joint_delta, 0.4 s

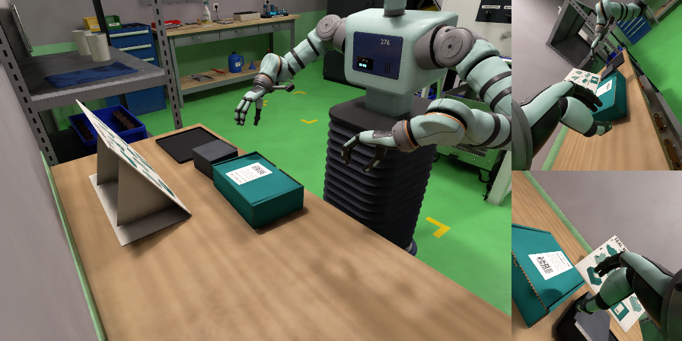R joints 46 37 -34 117 46 -88 69, 547 -91 981, 33 11 -94, 90 27 35, 60, tips 13 3 105, 18 75 106, 3 76 106. L joints 25 63 -8 102 127 -75 -26, 480 276 976, 14 -30 -94, -40 85 -34, 30, tips 13 -18 104, 18 -61 105, 3 -61 105. Torso joints 251. Base. Camera 1025 686 1355, -46 -72 -52, -83 56 -4

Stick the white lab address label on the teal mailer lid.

R436610553593535592439501t500500499i500500500m500499500 L501499498497500499499501t500500500i500501500 B500500500
